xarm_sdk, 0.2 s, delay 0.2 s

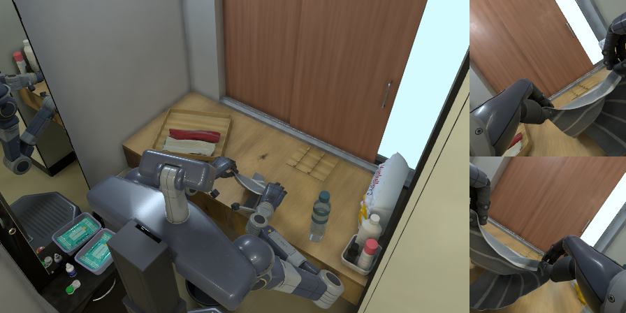R 500 -23 959, 63 20 -75, 75 10 66, 0, tips 17 46 121, 22 59 126, 4 55 124, -13 51 122, -28 53 109. L 497 160 963, 63 -17 -75, -75 8 -65, 0, tips 14 -38 126, 19 -50 125, 3 -49 126, -13 -47 121, -27 -49 109. Base. Camera -413 -544 2235, 55 43 -72, 60 -80 -1
right.set_servo_cartesian([499.8, -22.6, 959.0, 138.8, -5.0, 102.1])
right.set_gripper_position(0)
right.move_thumb(16.8, 46.2, 121.4)
right.move_index(21.7, 58.8, 125.9)
right.move_middle(4.3, 54.8, 124.4)
right.move_ring(-12.6, 51.2, 121.7)
right.move_little(-27.7, 53.1, 109.4)
left.set_servo_cartesian([497.0, 159.7, 963.1, -139.2, -4.7, -99.8])
left.set_gripper_position(0)
left.move_thumb(13.6, -38.2, 125.5)
left.move_index(19.1, -49.9, 125.4)
left.move_middle(2.8, -49.5, 126.4)
left.move_ring(-12.6, -46.8, 121.4)
left.move_little(-27.3, -48.9, 109.5)
base.move(0.0, 0.0, 0.0)

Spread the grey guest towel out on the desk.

right.set_servo_cartesian([530.3, -23.9, 1012.6, 139.5, -5.1, 102.1])
right.move_thumb(18.1, 61.2, 114.0)
right.move_index(20.2, 43.3, 119.9)
right.move_middle(4.6, 49.6, 121.8)
right.move_ring(-12.6, 51.5, 121.6)
right.move_little(-27.7, 53.0, 109.4)
left.set_servo_cartesian([527.4, 159.2, 1016.5, -139.7, -4.8, -99.7])
left.set_gripper_position(5)
left.move_thumb(18.2, -68.9, 112.2)
left.move_index(19.5, -33.5, 118.7)
left.move_middle(4.6, -40.1, 121.5)
left.move_little(-27.3, -48.8, 109.5)
